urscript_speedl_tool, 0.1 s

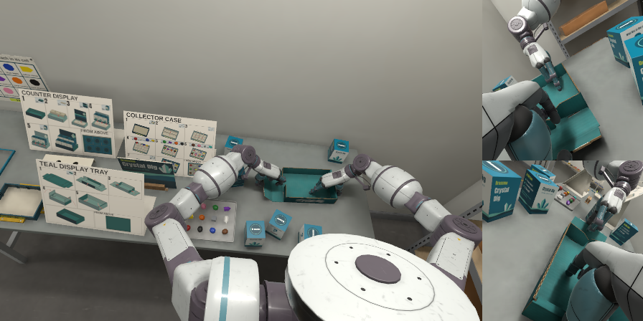R 533 1250 722, 0 100 -2, -100 0 2, 83, tips 21 -14 152, 22 124 154, 9 54 94. L 255 1228 738, 15 99 -5, -99 15 -2, 30, tips 23 -24 135, 24 -94 138, 8 -55 93. Base. Camera 1269, 8 81 58, 100 -9 0

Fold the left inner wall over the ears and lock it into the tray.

speedl(in_tool([0.000, 0.000, 0.000, 0.00, 0.00, 0.00]), a=5) # right
rq_move(110) # right
set_thumb([0.000, 0.000, 0.000]) # right
set_index([0.000, 0.000, 0.000]) # right
set_middle([0.000, 0.000, 0.000]) # right
speedl(in_tool([0.002, -0.054, -0.032, 0.00, 0.00, 0.00]), a=5) # left
rq_move(198) # left
set_thumb([0.000, 0.000, 0.000]) # left
set_index([0.000, 0.000, 0.000]) # left
set_middle([0.000, 0.000, 0.000]) # left
set_base([0.000, 0.000, 0.00])
